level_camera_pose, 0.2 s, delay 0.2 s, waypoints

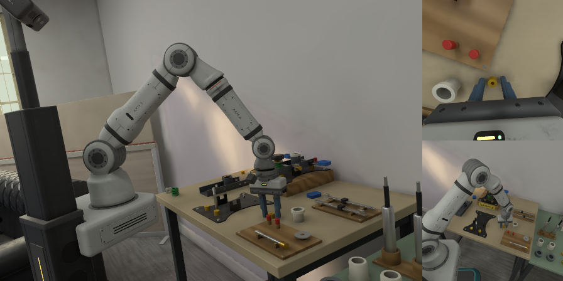R 141 403 1025, 0 100 0, -81 0 58, 35. Base. Camera 417, -2 13 99, 99 14 0
R535601506500600500419500558035 B500500500

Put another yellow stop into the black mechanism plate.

R535601506500600500419500558000
